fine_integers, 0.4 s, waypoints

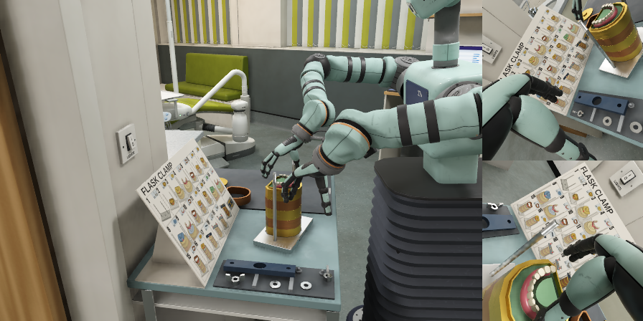R 487 106 965, 8 -1 -100, 95 30 7, 81, tips 13 -16 101, 18 91 103, 3 92 104. L 437 400 1019, 1 -1 -100, -77 64 -1, 81, tips 13 10 103, 18 -89 104, 3 -90 105. Base. Camera 500 1138 1396, 10 -93 -35, -100 -9 -4
48667,10593,96476,18101,24771,552,8060,1267,-1590,10123,1792,9118,10322,337,9200,10413,43696,40011,101895,-13353,28391,-129,8060,1270,1033,10331,1780,-8905,10425,345,-8955,10524,0,0,0

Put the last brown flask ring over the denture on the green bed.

54756,5371,97138,19591,23846,350,8017,1478,-2226,9689,1734,10025,9704,340,10092,9826,43778,39985,101871,-13354,28392,-125,8060,1270,1033,10331,1783,-8905,10425,347,-8955,10524,8,-18,1
